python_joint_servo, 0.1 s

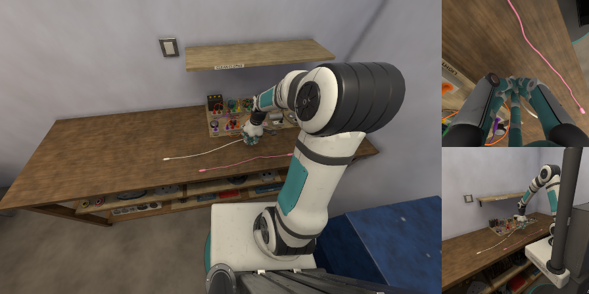R joints 0 16 119 2 46 -98, 511 9 78, 0 2 -100, -12 99 2, 7, tips 0 -12 143, 11 -3 148, 6 9 145, -6 9 145, -11 -2 148. Torso joints 587. Base. Camera 14 185 723, 58 -2 -81, -3 -100 0
arm.servo_j([-0.004, 0.272, 2.070, 0.035, 0.797, -1.711])
arm.gripper.move(0.007)
arm.move_thumb(0.000, -0.012, 0.143)
arm.move_index(0.011, -0.003, 0.148)
arm.move_middle(0.006, 0.009, 0.145)
arm.move_ring(-0.006, 0.009, 0.145)
arm.move_little(-0.011, -0.002, 0.148)
torso.move(0.587)
base.move(0.000, 0.000, 0.000)

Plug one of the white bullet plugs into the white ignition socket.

arm.servo_j([-0.003, 0.267, 2.065, 0.035, 0.808, -1.711])
arm.gripper.move(0.000)
arm.move_thumb(0.000, 0.001, 0.135)
arm.move_index(-0.017, 0.006, 0.127)
arm.move_middle(-0.006, -0.008, 0.131)
arm.move_ring(0.006, -0.008, 0.131)
arm.move_little(0.018, 0.007, 0.127)
